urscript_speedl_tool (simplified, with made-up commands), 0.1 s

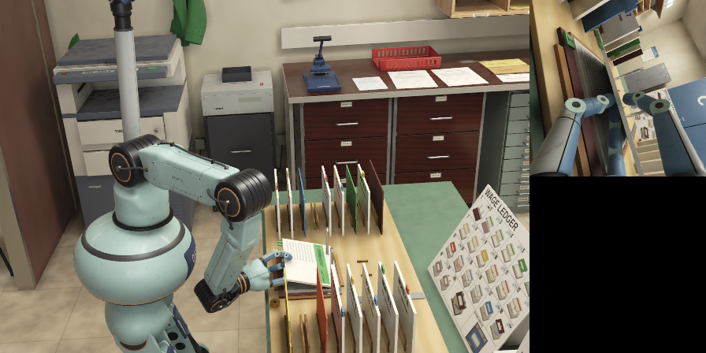R 10 997 1491, 80 6 59, 51 -59 -62, 11, tips 0 -12 145, 13 10 147, -12 1 144. Base. Camera 1058, -2 44 90, 100 5 0

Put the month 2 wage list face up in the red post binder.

speedl(in_tool([0.018, -0.031, -0.052, 0.00, 0.00, 0.00]), a=5)
rq_move(222)
set_thumb([0.000, -0.035, 0.005])
set_index([0.027, 0.003, -0.006])
set_middle([-0.037, 0.043, 0.009])
set_base([0.000, 0.000, 0.00])
